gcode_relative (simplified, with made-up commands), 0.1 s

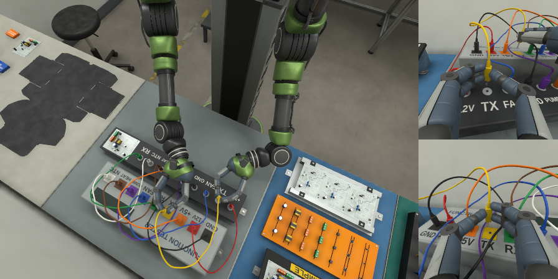R 597 82 141, 97 21 -8, 21 -98 5, 5, tips 0 -10 143, 12 12 146, -12 11 146. L 482 203 86, 98 -16 -8, -16 -99 -1, 5, tips 0 10 143, 12 -12 146, -12 -12 147. Base. Camera 612 238 796, -37 -21 -91, -47 88 -1

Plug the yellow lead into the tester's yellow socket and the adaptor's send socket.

T1 G91 G1 X-0.1 Y-0.4 Z-0.1 A0.0 B0.0 C0.0 S0.0
T2 G91 G1 X0.0 Y0.0 Z0.0 A0.0 B0.0 C0.0 S0.0
